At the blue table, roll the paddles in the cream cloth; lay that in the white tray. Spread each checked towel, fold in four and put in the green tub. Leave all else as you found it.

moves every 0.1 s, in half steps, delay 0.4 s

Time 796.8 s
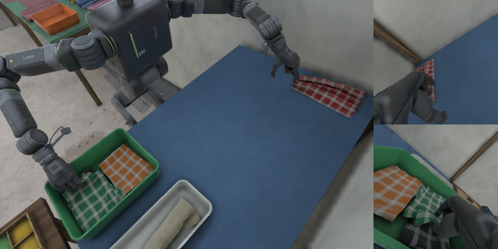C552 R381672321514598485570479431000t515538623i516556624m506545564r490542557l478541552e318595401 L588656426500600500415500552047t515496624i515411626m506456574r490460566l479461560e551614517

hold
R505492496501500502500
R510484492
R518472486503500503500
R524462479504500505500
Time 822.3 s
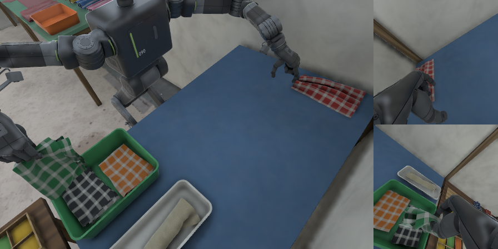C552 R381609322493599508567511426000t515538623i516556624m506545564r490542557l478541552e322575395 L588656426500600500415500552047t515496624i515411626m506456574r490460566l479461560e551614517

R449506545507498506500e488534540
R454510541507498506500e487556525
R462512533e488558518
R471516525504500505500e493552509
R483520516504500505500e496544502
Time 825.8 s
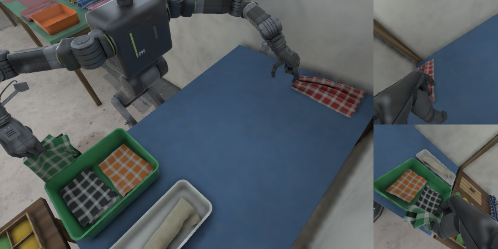C552 R368630333483597517569524432000t515538623i516556624m506545564r490542557l478541552e317593404 L588656427500600500415500552047t515496624i515411626m506456574r490460566l479461560e551614517

R556560453e523504434
R556566453e526504433
R556570453
R556568453
R555570456
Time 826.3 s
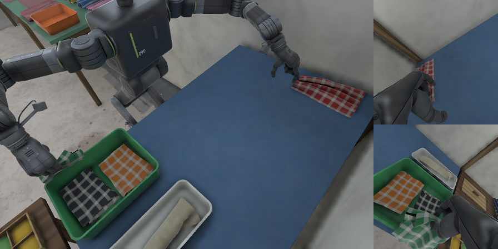C552 R380642322483597517569524432000t515538623i516556624m506545564r490542557l478541552e321593388 L588656426500600500415500552047t515496624i515411626m506456574r490460566l479461560e551614517

R552568457
R549564460
R544556465
R539546469
R531536474498500501500
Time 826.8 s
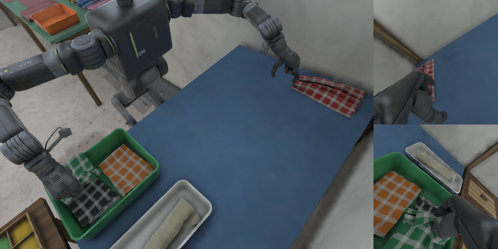C552 R394659310483597517569524432000t515538623i516556624m506545564r490542557l478541552e329594372 L588656426500600500415500552047t515496624i515411626m506456574r490460566l479461560e551614517

R523526482
R517518489
R510508494
R504502498
hold
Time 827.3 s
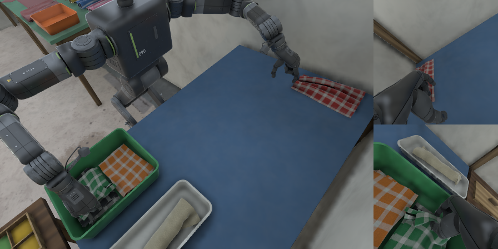C552 R402671303483597517569524432000t515538623i516556624m506545564r490542557l478541552e338595361 L589656426500600500415500552047t515496624i515411626m506456574r490460566l479461560e551614517

hold
hold
hold
R499496503
hold
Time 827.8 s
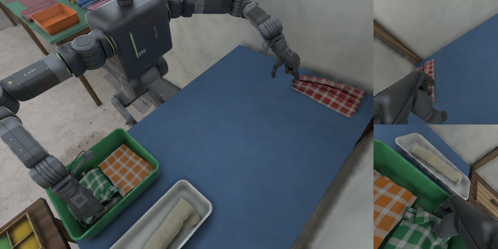C552 R403672302483597517569524432000t515538623i516556624m506545564r490542557l478541552e339596359 L589656426500600500415500552047t515496624i515411626m506456574r490460566l479461560e551614517

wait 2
R501498502497500499500
R501498502496500495500t500496501i500503501m500500502r500500502l501500501
R501498502492500492500t500485502i499514502m500501504l501499504
R501496502492500490500t500479501i499521501m500499505r500500505l500499503
R501496502492500490500t500482500i499517500m500499504r500499503l500499505
R501496502492500492500t500490500m500500502r500499502l500499504
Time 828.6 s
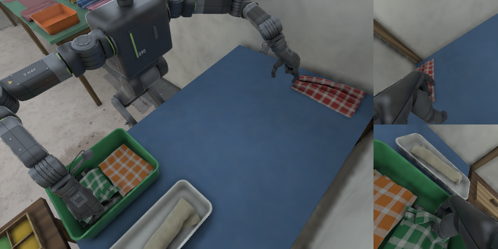C552 R403672302483597516569523432000t515538623i516556624m506545564r490542557l478541552e338595360 L589656426500600500415500552047t515496624i515411626m506456574r490460566l479461560e551614517

R501498502492500492500i500503500m500500505r500500502
R499496503492500492500r500500502
R499496503492500492500
R501494502493500494500r500500502
R500492500496500495500
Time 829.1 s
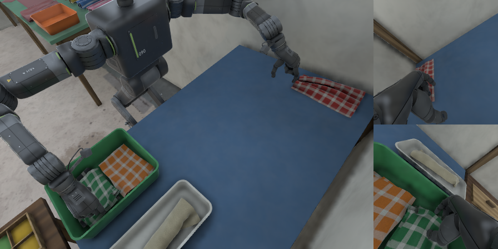C552 R403672302490599509571514431030t515516624i515577625m506544570r490541562l478539559e336595363 L588656426500600500415500552047t515496624i515411626m506456574r490460566l479461560e551614517

R502488499496500495500r500499501
R504482498496500495500r500499501
R506478500e491506510
R504468500497500497500
R504460500496500495500
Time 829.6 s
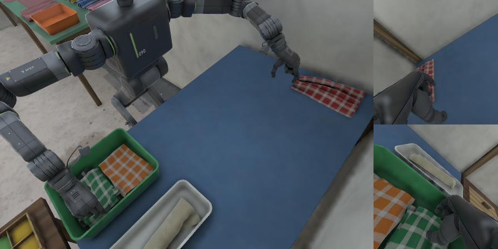C552 R403671302496600504571506430031t515515625i515578625m506544574r490541565l478539559e334594366 L589656426500600500415500552047t515496624i515411626m506456574r490460566l479461560e551614517

R505452502496500495500
R510450504497500497500
R511450506497498499500
R515452509
R518454512500494500500
